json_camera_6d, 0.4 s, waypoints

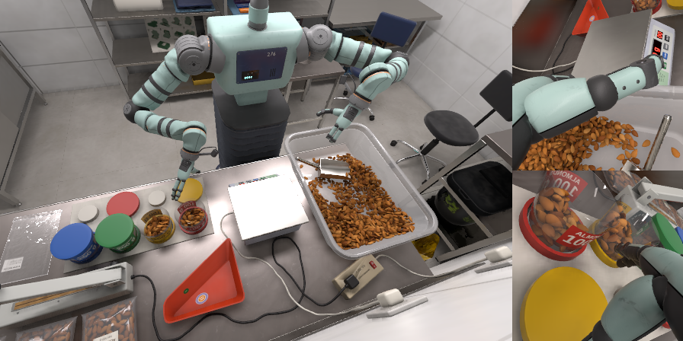R -254 51 882, -7 57 82, -46 71 -53, 81, tips 14 -23 98, 22 119 84, 4 117 95. L 264 -136 810, -17 34 93, 45 -81 38, 26, tips 85 -31 68, 19 -68 88, 4 -71 93. Base. Camera 838, 7 -56 -82
{"right": {"position": [-0.254, 0.051, 0.882], "rotation": [0.885, 0.417, -0.209, -0.460, 0.711, -0.532], "gripper": 0.081, "thumb": [0.014, -0.023, 0.098], "index": [0.022, 0.119, 0.084], "middle": [0.004, 0.117, 0.095]}, "left": {"position": [0.264, -0.136, 0.810], "rotation": [-0.877, -0.480, 0.013, 0.449, -0.810, 0.377], "gripper": 0.026, "thumb": [0.085, -0.031, 0.068], "index": [0.019, -0.068, 0.088], "middle": [0.004, -0.071, 0.093]}, "base": [0.000, 0.000, 0.000]}

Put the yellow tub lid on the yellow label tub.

{"right": {"position": [-0.255, 0.058, 0.893], "rotation": [0.885, 0.415, -0.210, -0.460, 0.713, -0.530], "gripper": 0.081, "thumb": [0.014, -0.024, 0.097], "index": [0.022, 0.119, 0.084], "middle": [0.004, 0.117, 0.095]}, "left": {"position": [0.264, -0.136, 0.810], "rotation": [-0.877, -0.480, 0.013, 0.449, -0.810, 0.377], "gripper": 0.026, "thumb": [0.085, -0.031, 0.068], "index": [0.019, -0.068, 0.089], "middle": [0.005, -0.071, 0.094]}, "base": [0.000, 0.000, 0.000]}
